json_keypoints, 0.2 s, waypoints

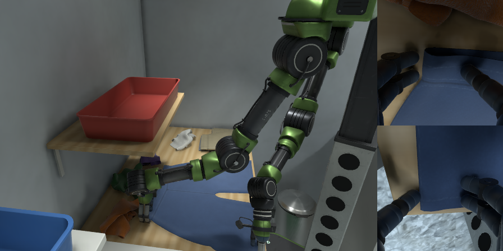R 56 385 18, 1 -2 -100, 53 -85 3, 44, tips 0 -30 146, 12 30 147, -12 30 147. L 490 498 18, 1 -1 -100, 48 -88 2, 45, tips 0 31 146, 12 -31 147, -12 -30 147. Base. Camera -132 1030 806, 55 -72 -43, -79 -61 0
{"right": {"points": [55.2, 388.4, 137.9, 39.5, 412.4, 17.2, 73.2, 358.6, 18.8], "thumb": [0.0, -30.4, 146.0], "index": [11.5, 30.3, 147.0], "middle": [-11.5, 30.3, 147.0]}, "left": {"points": [488.3, 500.2, 137.7, 505.5, 469.9, 18.3, 474.3, 526.9, 17.1], "thumb": [0.0, 31.5, 145.7], "index": [11.5, -30.9, 146.8], "middle": [-11.5, -30.4, 146.8]}, "base": [0.0, 0.0, 0.000]}

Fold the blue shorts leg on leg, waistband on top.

{"right": {"points": [56.3, 386.0, 134.0, 43.5, 405.0, 13.2, 71.5, 360.3, 14.8], "thumb": [0.0, -24.8, 145.6], "index": [11.5, 24.6, 146.9], "middle": [-11.5, 24.6, 146.9]}, "left": {"points": [488.5, 500.1, 134.6, 503.1, 474.2, 15.1, 476.4, 522.9, 14.2], "thumb": [0.0, 26.8, 145.7], "index": [11.5, -26.5, 146.2], "middle": [-11.5, -25.4, 146.8]}, "base": [-0.1, 0.2, 0.000]}
